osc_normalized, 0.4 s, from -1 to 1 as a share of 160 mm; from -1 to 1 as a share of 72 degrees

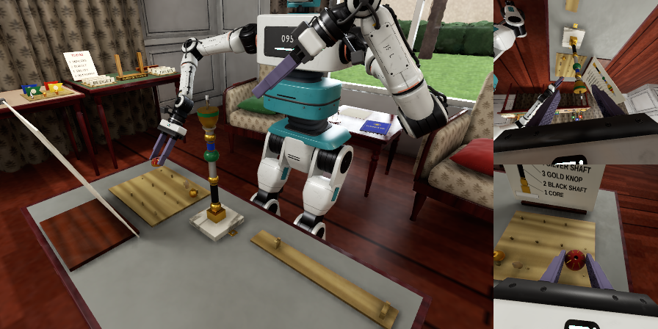R 477 -392 79, 64 0 -77, 0 -100 0, 50. L 444 150 451, 25 -68 -69, 94 34 0, 80. Camera 966 573 604, -64 -60 -48, -68 73 -1

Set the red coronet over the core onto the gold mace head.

[0.031, 0.366, 0.489, -0.002, 0.003, 0.076, 0.37, 0.000, 0.000, 0.000, 0.000, 0.000, 0.000, -0.24]
